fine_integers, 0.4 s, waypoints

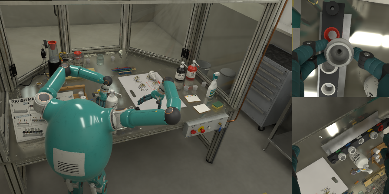R 244 -381 342, 4 41 -91, -20 90 39, 126, tips 0 -75 146, 12 74 147, -12 74 147. L 321 -8 184, -18 23 -95, 81 58 -1, 34, tips 0 25 144, 12 -26 146, -12 -26 146. Base. Camera -1041 -424 1334, 81 5 -58, 13 -99 11
24375,-38059,34247,-2869,29783,6297,12610,0,-7493,14556,1152,7367,14672,-1151,7368,14672,32054,-800,18389,-13064,-25465,-1813,3374,0,2529,14426,1151,-2552,14595,-1152,-2559,14591,0,0,0

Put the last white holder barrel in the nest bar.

24366,-38031,34259,-2756,29892,6111,12610,0,-7487,14560,1152,7360,14675,-1152,7360,14675,29103,87,15971,-13327,-25840,-1124,1904,0,-321,13186,1151,-166,13803,-1152,-266,13792,3,-8,0
